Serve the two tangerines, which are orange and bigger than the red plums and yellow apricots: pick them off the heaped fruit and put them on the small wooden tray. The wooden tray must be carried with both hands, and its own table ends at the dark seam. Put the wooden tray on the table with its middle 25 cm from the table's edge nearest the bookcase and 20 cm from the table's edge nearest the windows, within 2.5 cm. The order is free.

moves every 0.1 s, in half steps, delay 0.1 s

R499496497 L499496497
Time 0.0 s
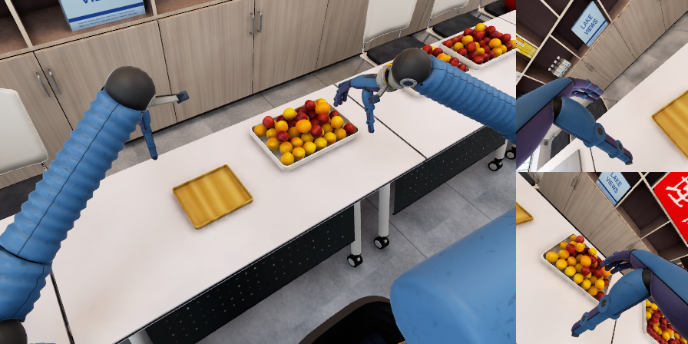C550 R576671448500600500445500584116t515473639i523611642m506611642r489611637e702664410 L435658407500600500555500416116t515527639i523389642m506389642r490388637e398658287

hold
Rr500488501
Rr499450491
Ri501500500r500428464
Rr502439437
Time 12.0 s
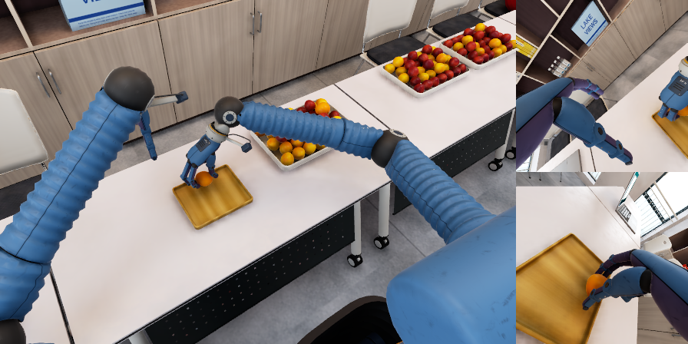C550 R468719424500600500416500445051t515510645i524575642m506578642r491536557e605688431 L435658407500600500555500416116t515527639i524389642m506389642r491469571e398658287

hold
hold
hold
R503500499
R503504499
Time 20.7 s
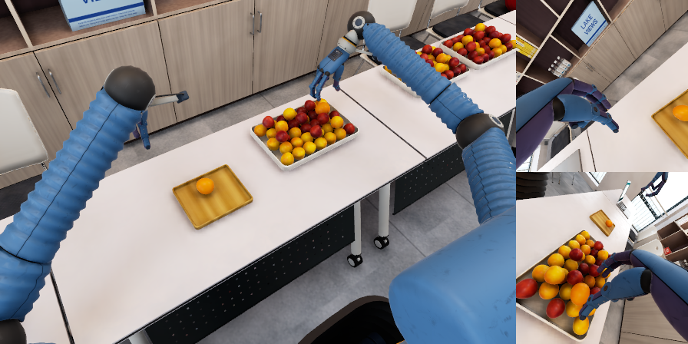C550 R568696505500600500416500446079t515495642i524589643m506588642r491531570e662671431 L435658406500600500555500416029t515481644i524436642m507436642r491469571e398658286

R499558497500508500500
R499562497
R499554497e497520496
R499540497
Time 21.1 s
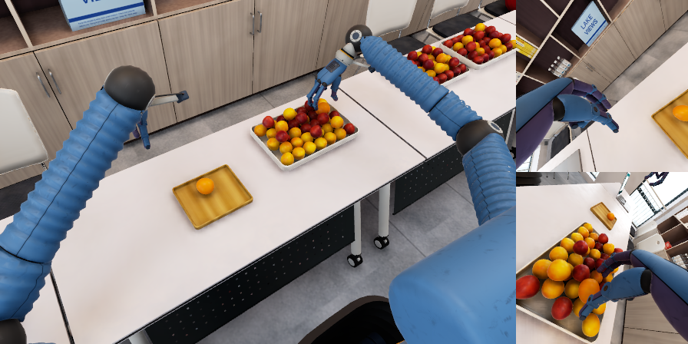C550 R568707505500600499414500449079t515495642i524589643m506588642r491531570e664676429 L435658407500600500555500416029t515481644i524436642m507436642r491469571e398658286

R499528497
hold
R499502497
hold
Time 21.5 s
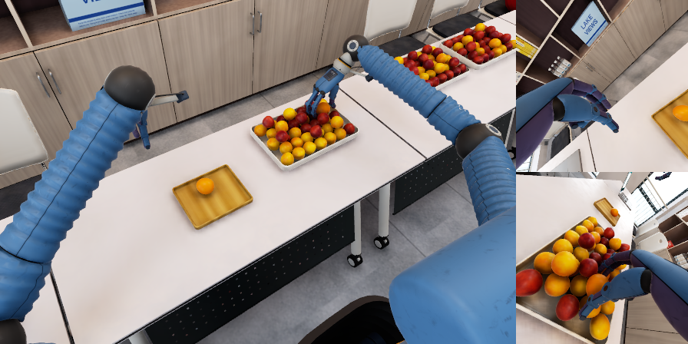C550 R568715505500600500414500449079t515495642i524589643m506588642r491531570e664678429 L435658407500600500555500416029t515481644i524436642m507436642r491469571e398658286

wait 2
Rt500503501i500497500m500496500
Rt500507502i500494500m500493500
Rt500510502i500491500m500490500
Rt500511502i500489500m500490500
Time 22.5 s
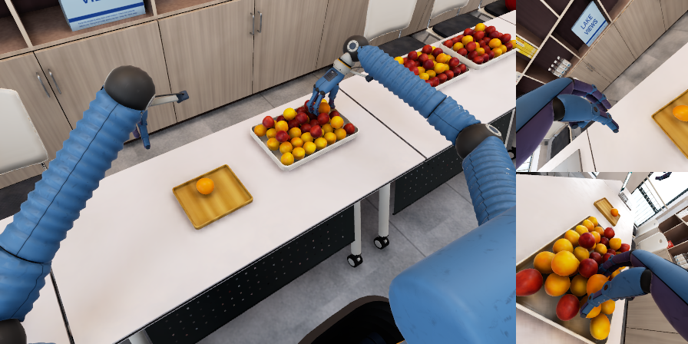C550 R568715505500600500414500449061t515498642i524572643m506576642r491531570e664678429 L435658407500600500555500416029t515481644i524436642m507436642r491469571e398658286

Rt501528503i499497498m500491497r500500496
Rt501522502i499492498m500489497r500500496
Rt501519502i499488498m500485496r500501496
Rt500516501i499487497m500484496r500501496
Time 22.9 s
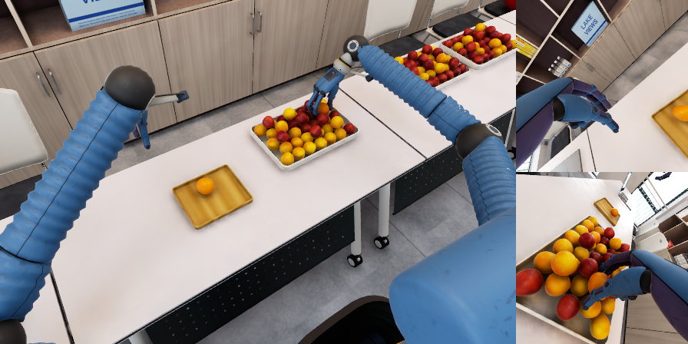C550 R568715505500600500414500449052t515510645i524576642m506578642r491532566e664678428 L435658407500600500555500416029t515481644i524436642m507436642r491469571e398658286

R499490497 L498500495500498500500
R499478497r500501497 L498506492500494500500
R497458496 L497512489501490498500
R497438494t501517501i498489498r500501497 L496520486499486497500
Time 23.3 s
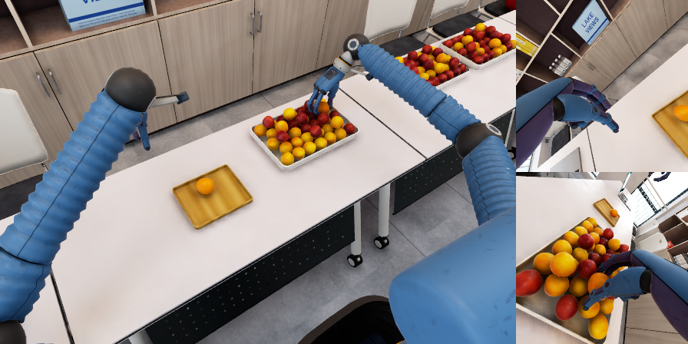C550 R568712505500600500414500449051t515509645i524574642m506577642r491533562e664677429 L435659406500600500557500418029t515481644i524436642m507436642r491469571e398658286

R485426481r500501497 L495526484499480497500
R468422462e490478506 L494530481499474497500
R449440443r499502498e491486504 L493532478499470497500
R435464427e489500503 L495530479500468496500
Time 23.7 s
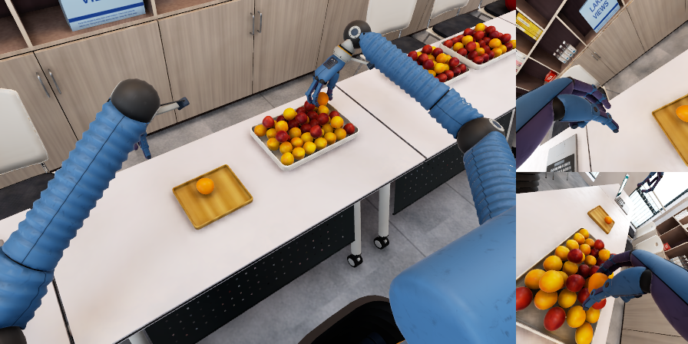C550 R563699500500600500414500449051t515509645i524574642m506577642r491535559e664673430 L434665403502600499569498428029t515481644i524436642m507436642r491469571e397661284

R426488417e486512501 L494530481500468496500e500508500
R424496416e482516504 L493528483499468497500e498488495
R426496417e478514504 L493526483499470497500e495474493
R427498416499498502500e475516505 L496526482499470497500e495472493
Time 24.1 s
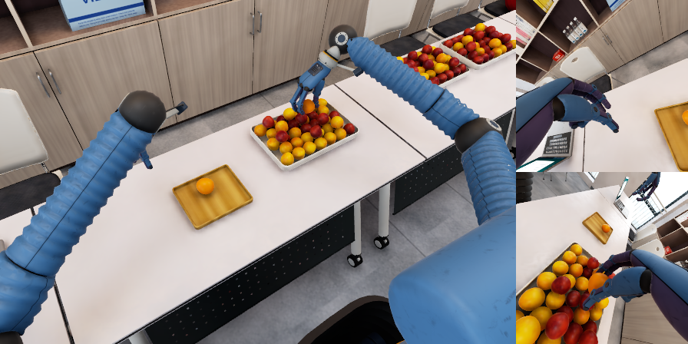C550 R548696484501600500414501449051t515509645i524574642m506577642r490536558e662673430 L433672400505600500584496446029t515481644i524436642m507436642r491469571e397662283

R427496416e469516506 L496526482497468496500e497472496
R424498416e462516507 L495524484497468496500e498472499
R424498416500498500500e460514508 L495524484500468496500e499472497
R424498416e457514509 L495524484500468496500e499474497
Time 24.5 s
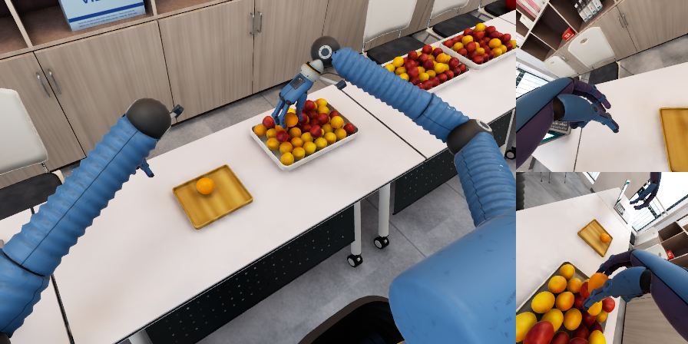C550 R533697467500600500414500448051t515509645i524574642m506576642r490536558e657676431 L432678397508600501594493466029t515481644i524436642m507436642r491469571e396655281

R424498416499498502500e452514509 L493524483500470496500e500474500
R426498417499498502500 L493524483499470497500e500474500
R427496416 L495524484499468497500e500474500
R427496416500498500500 L497524485498468495500e501476503
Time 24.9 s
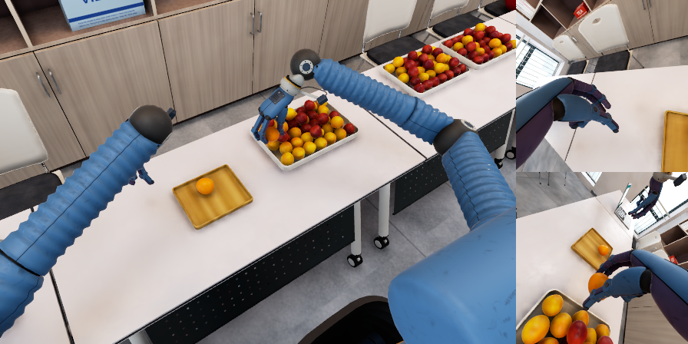C550 R517697450500600500415500447051t515509645i524574642m506576642r490536558e649678433 L431684394510599503599491488029t515481644i524436642m507436642r491469571e395649279

R426498417 L497524485498468495500e503474506
R426500417500498500500 L497526485497470496500e503476506
R427498416 L497524485499470497500e503478506
R427498416501498503500 L497528485499468497500e504480509
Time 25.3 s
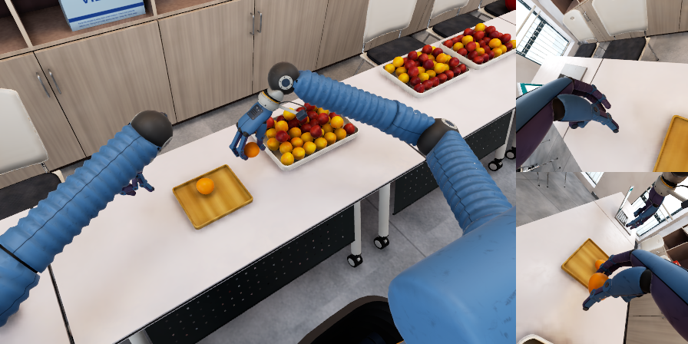C550 R502698433501600500416501446051t515509645i524574642m506576642r490536558e637679434 L431690391512599504599487511029t515481644i524436642m507436642r491469571e395643279

R426500417 L497528485499468497500e503478506
R426500417499498502500 L497528485500470496500e505476507
R432516423 L497530485500470496500e505478507
R441540432 L497532485497470496500e503482506
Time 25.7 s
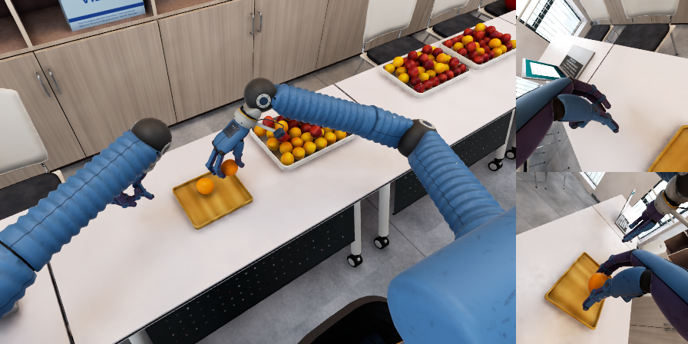C550 R486699416500600500416500445051t515509645i524574642m506576642r490536558e622681435 L430697388514599507593485533029t515481644i524436642m507436642r491469571e396638279

R458566451 L499534488497472496500e504484509
R478576473 L500534491499476497500e507480513
R494562490 L500520496501480498500e509474514
R504546497 L502516496499486497500e507482513
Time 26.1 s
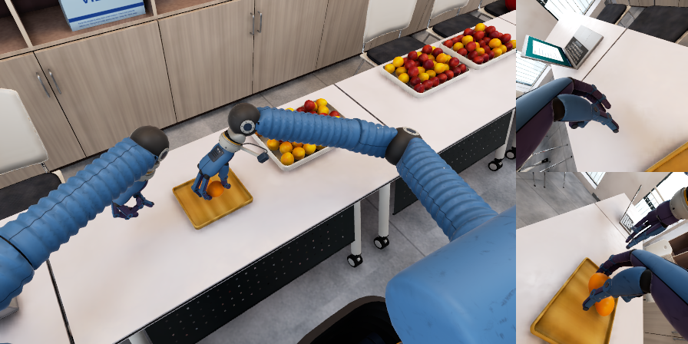C550 R478712408500600500416500445051t515509645i524574642m506576642r490536558e614687433 L429704386514599509585483550029t515481644i524436642m507436642r491469571e397633280

R504528500 L503508499
L503504499500498500500
R500498500
Rt501516501i499490498
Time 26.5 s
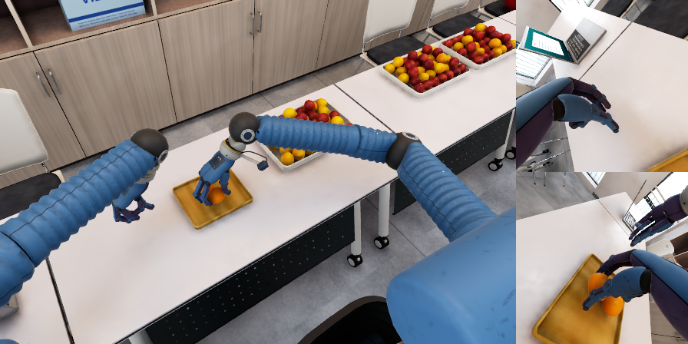C550 R478718408500600500416500445051t515509645i524574642m506576642r490536558e615691432 L429707386515598510582482554029t515481644i524436642m507436642r491469571e397631281

hold
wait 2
R504496500 L504496500
R506498501
L504496500
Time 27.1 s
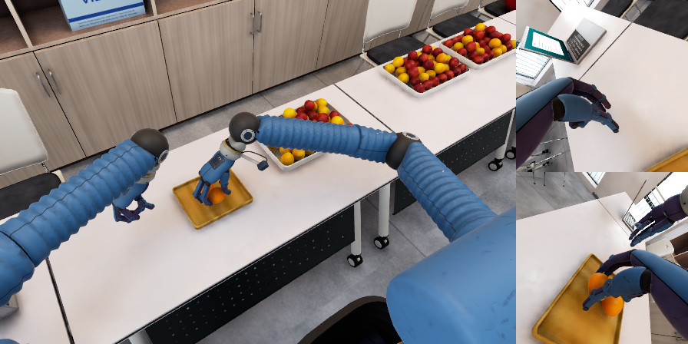C550 R479718408500600500416500445051t515509645i524574642m506577642r490536558e615691432 L429706386515598510582482554029t515481644i524436642m507436642r491469571e397631281

hold
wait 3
R503502499
R503506499
R502508501
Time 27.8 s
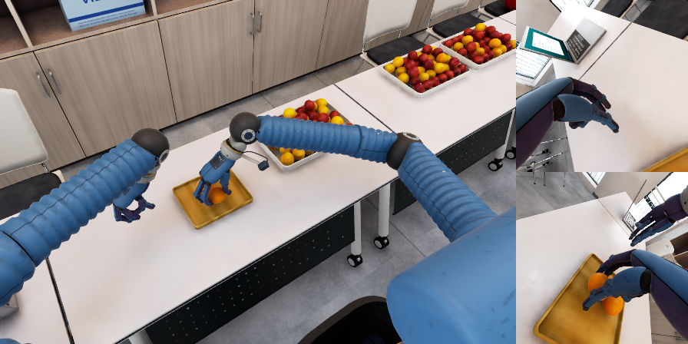C550 R479719408500600500416500445051t515509645i524574642m506577642r490536558e616691431 L429706386515598510582482554029t515481644i524436642m507436642r491469571e397631281

R500508500
R501508498
R503508499
R503508499
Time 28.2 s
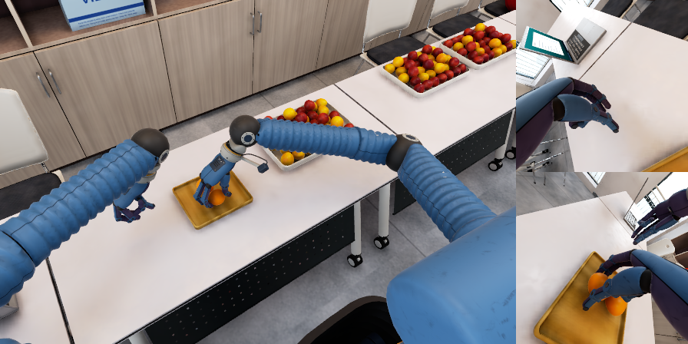C550 R479721408500600500416500445051t515509645i524574642m506577642r490536558e616692431 L429706386515598510582482554029t515481644i524436642m507436642r491469571e397631281

R503508499
R503508499
R503508499
R503496499
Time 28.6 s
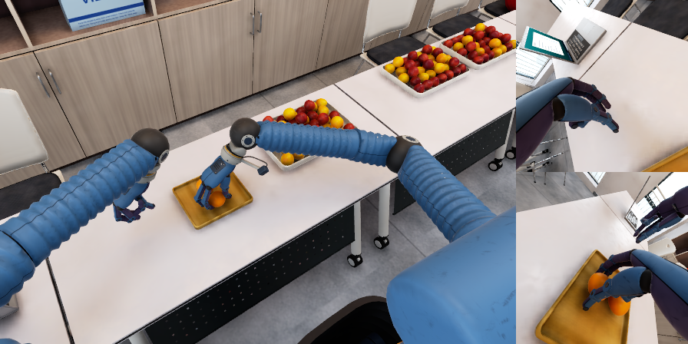C550 R479723408500600500416500445051t515509645i524574642m506576642r490536558e616693431 L429706386515598510582482554029t515481644i524436642m507436642r491469571e397631281

hold
hold
hold
hold
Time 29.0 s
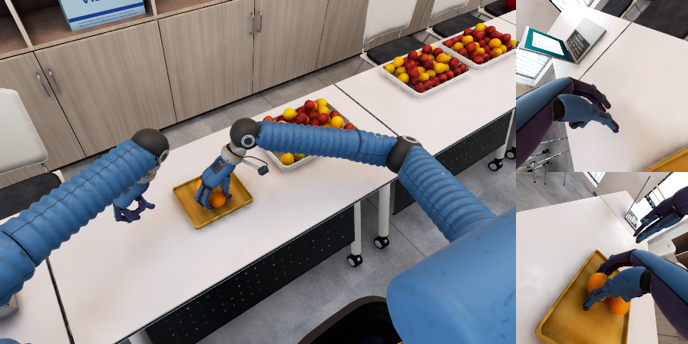C550 R479723408500600500416500445051t515509645i524574642m506576642r490536558e616694431 L429707386515598510582482554029t515481644i524436642m507436642r491469571e397631281

hold
Rt501512501i499493499m500489497
Rt500505501i500497500m500496499
Rt500499500i500501500m500501500
hold
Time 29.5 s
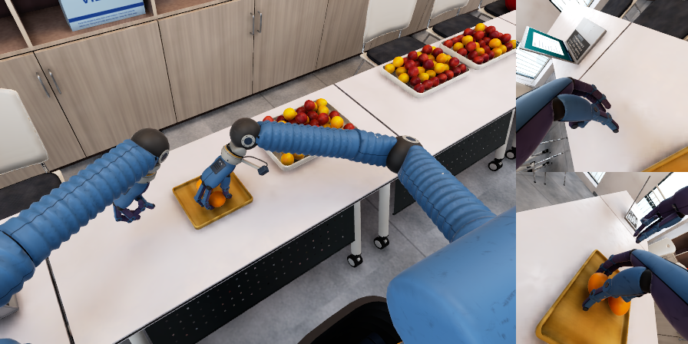C550 R479723408500600500416500445052t515508645i524575643m506577643r490536558e616694431 L429706386515598510582482554029t515481644i524436642m507436642r491469571e397631281

hold
Rt500501500i500501500m500500499
Rt500499500i500502500m500502500
Rt500494499i500507500m500505500r500498503
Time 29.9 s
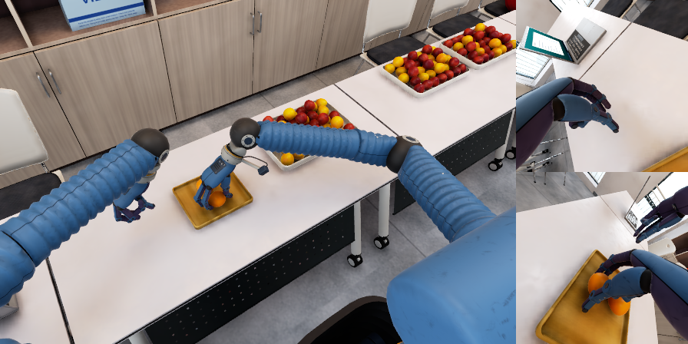C550 R479723408500600500416500445057t515506644i524577643m506580642r490536558e616693431 L429706386515598510582482554029t515481644i524436642m507436642r491469571e397631281

Rt500493498i499507499r500498506
Ri500504499r501498506
Rt500498499m500500499r501499507
Ri500499500m500499499r501498506
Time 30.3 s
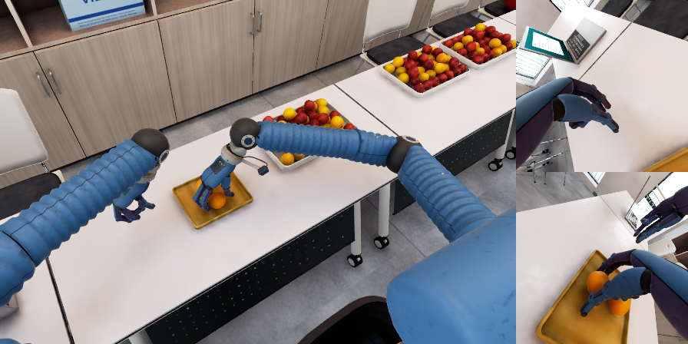C550 R479723408500600500416500445068t515500643i524583642m506584643r491534564e616694431 L429706386515598510582482554029t515481644i524436642m507436642r491469571e397631281

Rr500498505
R501486498r500499503
R501472498
R502452501r500500501 L511498506
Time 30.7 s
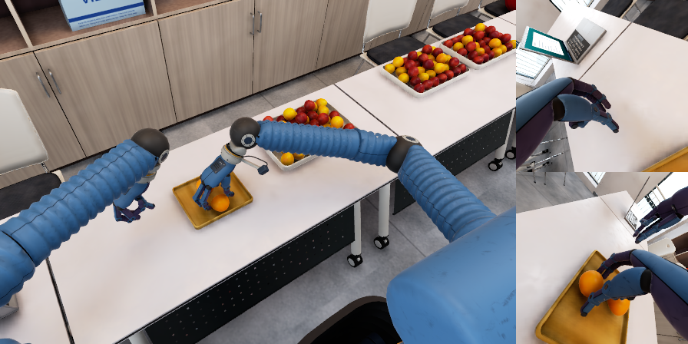C550 R479722408500600500416500445067t515500643i524583642m506583642r491532570e616693431 L429706386515598510582482554029t515481644i524436642m507436642r491469571e397631281

R506440506 L523502512
R522436527 L541506524
R541446556 L556510535e523504560
R554468577e520486504 L572514548e535478578
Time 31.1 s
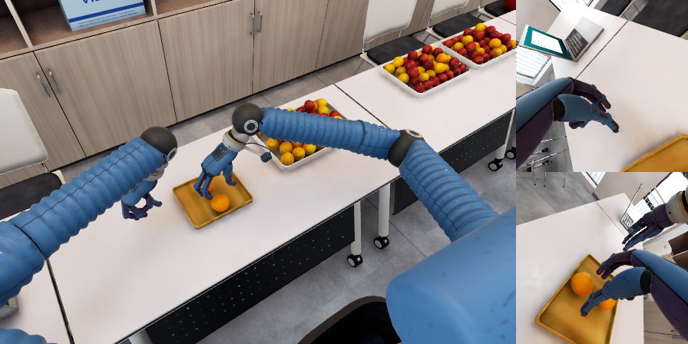C550 R481711412500600500416500445067t515500643i524583642m506583642r491532570e616689432 L435708390515598510582482554029t515481644i524436642m507436642r491469571e399631285

R560492582e550490504 L579516551e543476584
R551524566 L571526545e538502577
R536544547 L555536534e529522561
R515548522 L529536518
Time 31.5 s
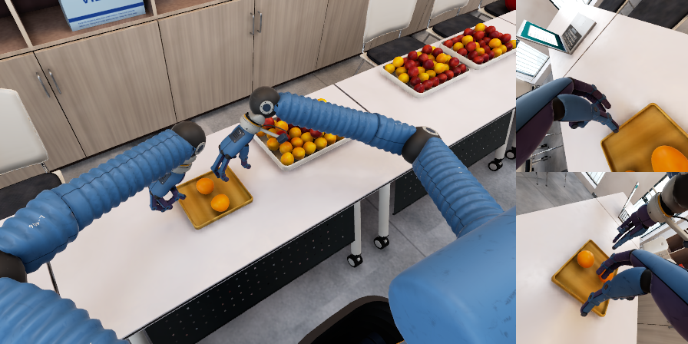C550 R492712427499600499417499445067t515500643i524583642m506583642r491532570e627686433 L450713400514599510582483554029t515481644i524436642m507436642r491469571e406628300

R504536505 L511532506
R497518496 L501516498
R501504498 L501504498
R501498498 L499498497
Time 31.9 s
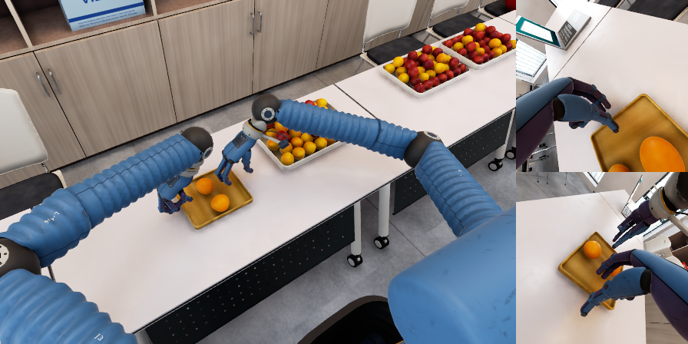C550 R493719429500600499416499445067t515500643i524583642m506583642r491532570e630690432 L452719402514598510582483554029t515481644i524436642m507436642r491469571e408632305

hold
hold
R499496497 L499496497
hold
R497494496 L498496495
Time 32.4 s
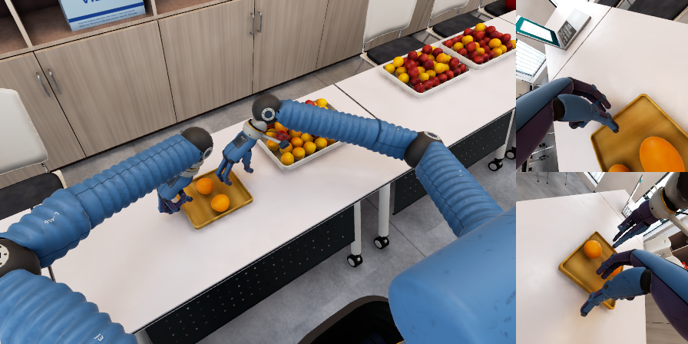C550 R493719429500600500416500445067t515500643i524583642m506583642r491532570e630690432 L452719402514598510582482554029t515481644i524436642m507436642r491469571e408632305

R496494495 L498496495
L497496496
hold
hold
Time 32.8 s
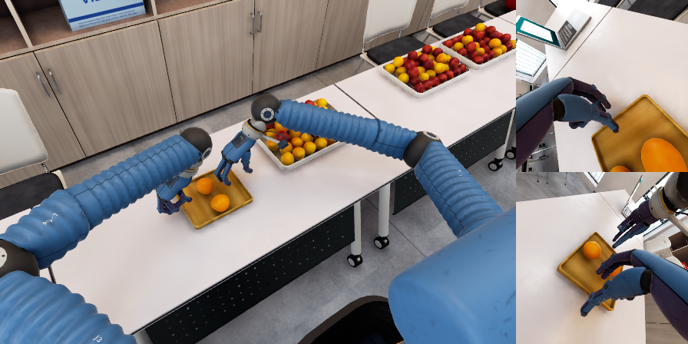C550 R493719429500600500416500445067t515500643i524583642m506583642r491532570e629690432 L452719401515598510582482554029t515481644i524436642m507436642r491469571e408632304

Rt500501500
R502500496t500504500i500496500m500496500 L501500498
R502504496t500507501i500493500m500493500 L502504496
R502508496t500509501i500490500m500490500 L502508496
R500508496t500510501i500489500m501489500 L500508496
R500508496t500511500i500489500m501489500 L500508496
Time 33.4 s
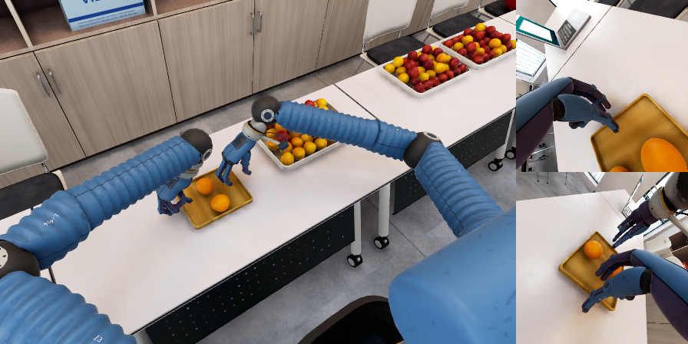C550 R493720428500600500416500445053t515507644i524576642m506576642r491532570e630690432 L452720401515598510582482554029t515481644i524436642m507436642r491469571e408633305

R500506496t500503501i500499500m500499500 L500508496
R502506496t500501500i500500501m499500500 L502508496
R502506496t500502500i500498500m500498500 L502506496
R500508496i500498500m500498500 L502506496
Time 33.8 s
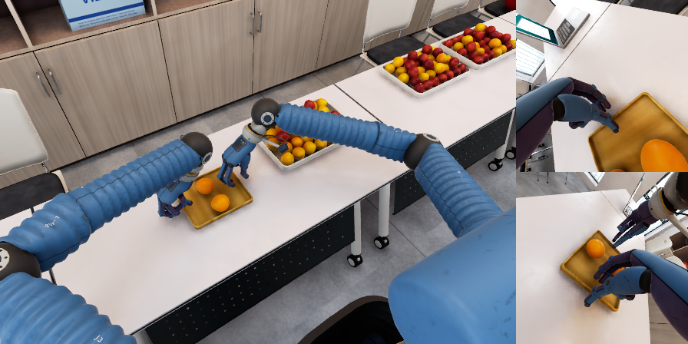C550 R493722428500600500416500445039t515515645i524569642m506570642r491532570e630691431 L452723401515598510582482554029t515481644i524436642m507436642r491469571e407634305

R500508496t500512501i499494498m500495499r500500497 L502508496
R501508498t500501500i500498500m500499500r500499500 L499508497
R501506498t500502500i500499500r500500501 L501508498
R501506498t500495499i501500501m500499501 L501508498
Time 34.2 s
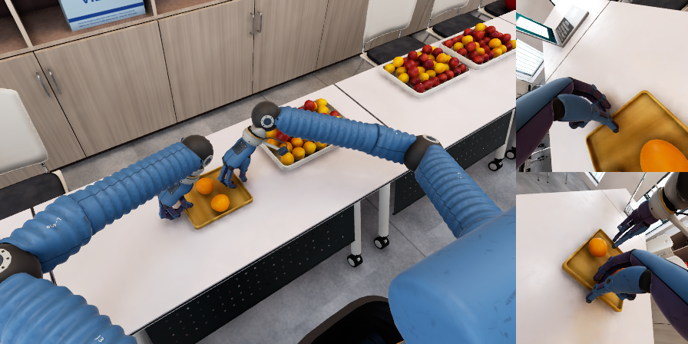C550 R493725428500600499416499445026t515523645i523564641m506565641r491531569e630693431 L452725400514598510582483554029t515481644i524436642m507436642r491469571e407635305

R501506498 L501508498e504506509
R501496498t500498500 L501496498e501506503
R501496498 L501496498
Li500500501
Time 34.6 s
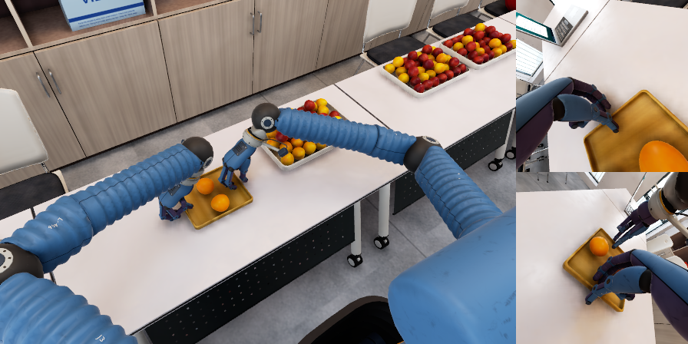C550 R493726428500600499416499445029t515519644i524564642m506564642r491532571e630693431 L452726400514598510582483554029t515481644i524436641m507436642r491469571e407636305

hold
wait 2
Lt499500500
Rt500503500i500496500m500496500 Lt500496500i500504500m500503500
Rt500505500i500495500m500495500 Lt500495500i500505500m500504500
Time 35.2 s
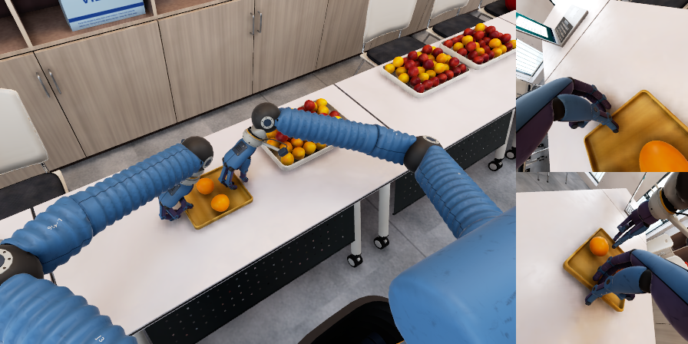C550 R493726428500600499416499445030t515519645i524564642m506564642r491532571e630693431 L452726400514598510582483554029t515481644i524437642m507436642r491469571e407636305

Ri500495500m500495500 Lt500495500i500505500m500505500
Rt500504500i500495500m500495500 Lt500495500i500505500m500505500
Rt500504500i500495500m500495500 Lt500495500i500505500m500505500
Rt500504500i500494500m500495500 Lt500495500i500505500m500505500
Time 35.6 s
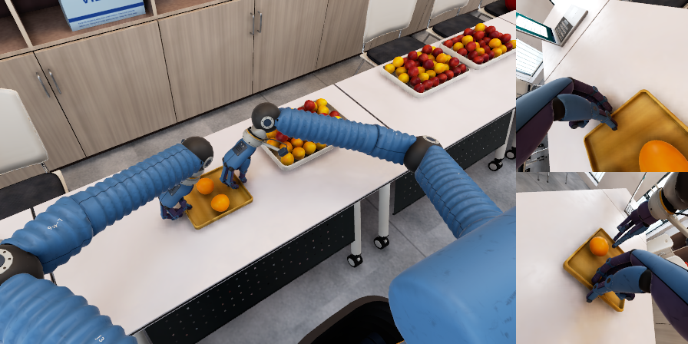C550 R493726428500600499416499445018t515524645i524557642m506557642r491532571e630693431 L452726401515598510582482554017t515475644i524443642m507443642r491469571e407636305

Rt500504500i499494500m500495500 Lt500501500i500505500m500505500
Rt500504500i499494500m500495500 Lt500501500i500505500m500505500
Ri500494500m500495500 Li500505500m500505500
Rt500498500i500495500m500495500 Li500505500m500505500
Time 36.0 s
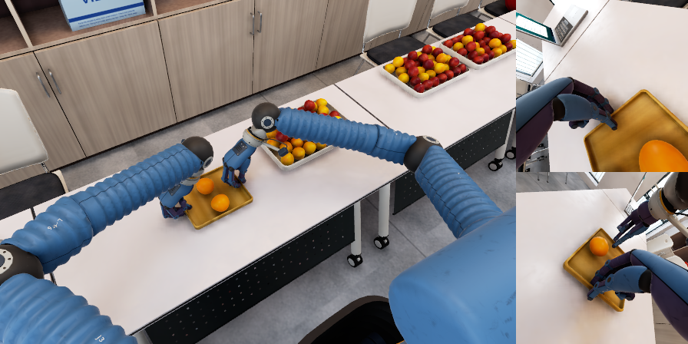C550 R493726428500600499416499445007t515528645i523550642m506551642r491532571e630693431 L452726401515598510582482554011t515475644i524450642m507449642r491469571e407636305

Rt500500499i500499500m500499500 Li500504500m500505500
Rt501510500i499497498m500497498r500500498 Lt500494500i499502499m500501499r500500499
Rt501521498i498494496m500494495r500500496 Lt500490500i499502498m499501498r500499497
Rt502525498i497491495m499491494 Lt501488500i499504498m499503498r500500496
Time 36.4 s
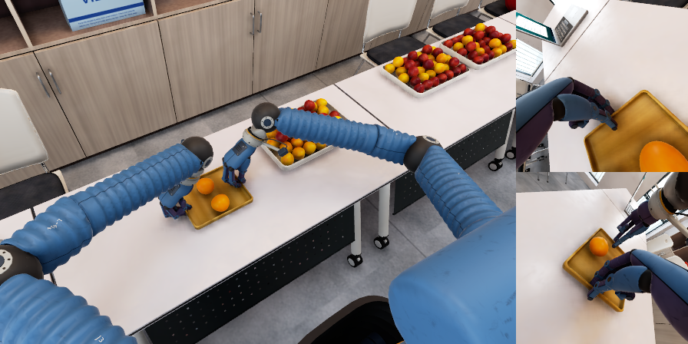C550 R493726428500600500416499445004t515529644i524548642m506548642r491532570e630693431 L452726400515598510582482554007t515475644i523453642m507452642r491469570e407636305

Ri497490495r500500496 Lt501489500i499505498r500500496
Rt502523498i497488495m499489495r500501496 Lt501489500i499506498m500505498r500499496
R499492497t502522497 L499492497t501488500i498507497m500506497r500499497
R499484497r500501497 L499484497t501487500r500499497
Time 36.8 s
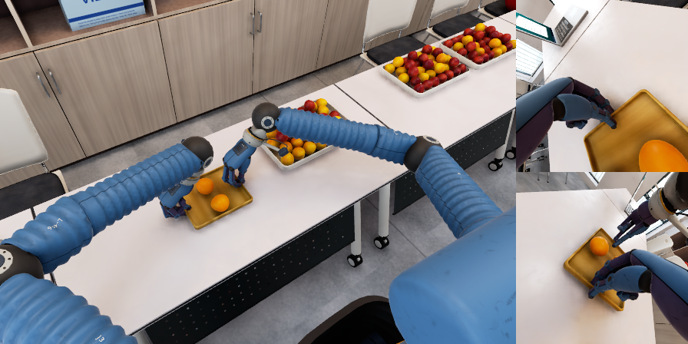C550 R493726428500600499416499445001t515532645i523548642m506548642r491532564e630693431 L452726400514598510582483554005t515473644i524453642m506452642r491467565e407636305

R497472496r500501497 L499472497t501486499i498508496m500507497r500499498
R496460495 L496460495t501486499i498508496r500499498
R482456486r500501497 L482456486t501485499i497509496m499508496r500499498
R462460473 L464460474t501483499i497510496m499508496
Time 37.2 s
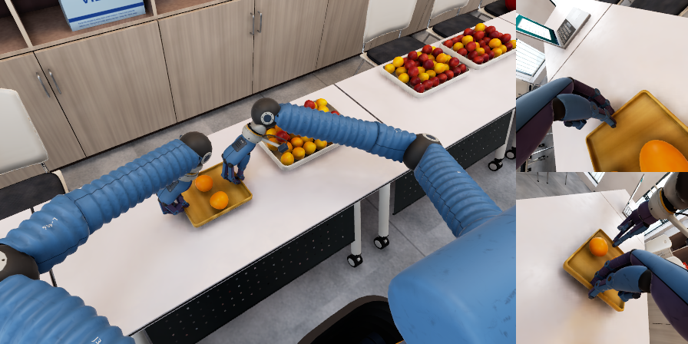C550 R492720427500600499416499445002t514531644i523548642m506548642r491533561e630691431 L451721400514598510582482554002t515471644i524454642m507453642r491466562e407634304

R444470461501500498500r500501498 L446470462t501482499m499509496e476488451
R431482454r500502498 L431484454t502481498i497511495m499509495r500499499e474490443
R425492449 L425492449
R424496448 L424494448t502479497i496512494m499510494r500499498
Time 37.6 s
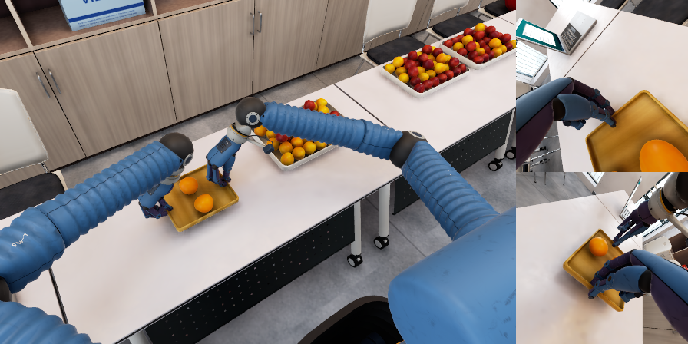C550 R480716419500600500416500445002t514531644i523548642m506548642r491535558e619690432 L439716392514598510582482554001t515470645i524454642m506454642r491465560e402631293

R425498449e421502492 L425496449t502478498
R425496449e422498490 L425496449
R425494449e421500487 L427494450
R425494449e421502483 L427494450e483502439
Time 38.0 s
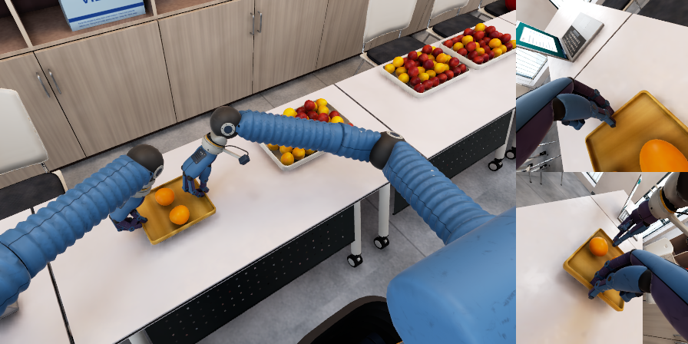C550 R464716409500600500416500445002t514531644i523548642m506548642r491536557e603689430 L423716382515598510582482554001t514470644i523454642m506454642r491465559e396632278

R427498450e420502480 L427496450e485504440
R427494450e421498478 L426494451e487504439
R427496450e420500475 L427496450e488508442
R429500451e422500472 L429498451e489510444
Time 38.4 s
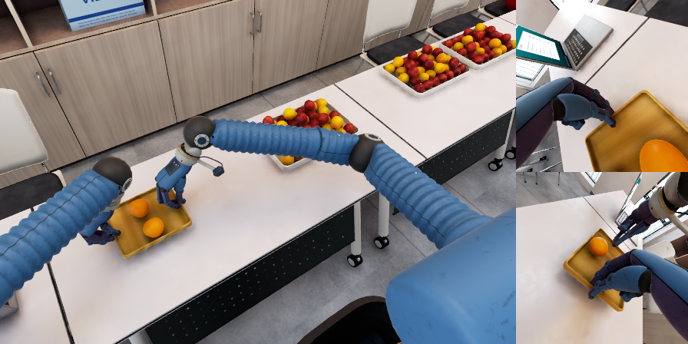C550 R448716399501600500417500445002t514531644i523548642m506548642r491536557e587689427 L407716371515598510582482554001t514470644i523454642m506453642r491465559e393632264

R439510456 L439508458e492514455
R453522466 L453520468e495518472
R473532479 L473530479e497520489
R489532492 L488530489
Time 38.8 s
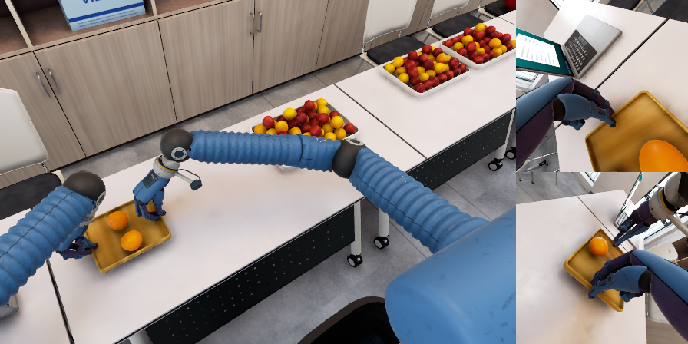C550 R436720390501600500416500445002t514531644i523548642m506548642r491536557e574689422 L395720363515598510582482554001t514470644i523454642m506453642r491465559e391634253

R496520498 L497522496
R501520498 L502518496
R503512499 L503510499
L503504499
